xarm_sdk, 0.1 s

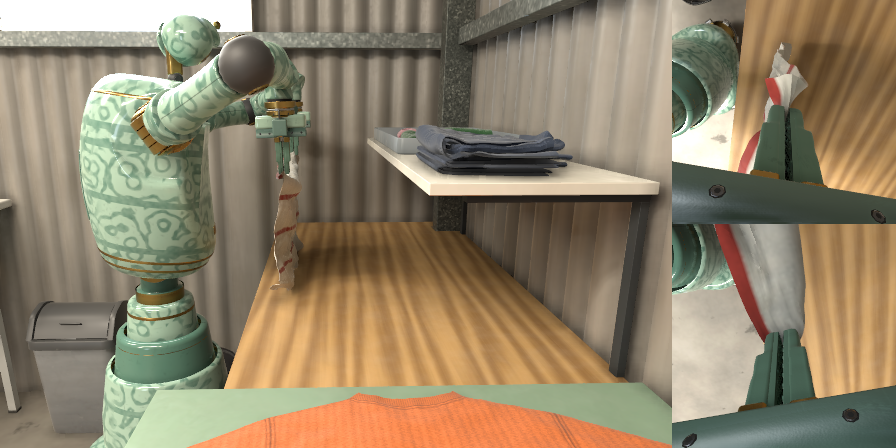R 328 -201 1083, 4 0 -100, 98 -18 4, 2. L 399 234 1083, 3 -1 -100, 98 -18 3, 2. Base. Camera 225 -1365 1229, 18 96 -23, 98 -19 0
right.set_servo_cartesian([327.9, -200.7, 1083.3, 177.7, -0.3, 79.9])
right.set_gripper_position(17)
left.set_servo_cartesian([399.3, 234.3, 1083.5, 178.2, 0.0, 79.8])
left.set_gripper_position(17)
base.move(0.0, 0.0, 0.0)

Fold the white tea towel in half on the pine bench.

right.set_servo_cartesian([335.8, -203.2, 1067.9, 176.7, -0.3, 79.9])
right.set_gripper_position(42)
left.set_servo_cartesian([408.0, 235.7, 1068.1, 177.2, 0.0, 79.8])
left.set_gripper_position(0)
base.move(0.0, -0.1, 0.0)
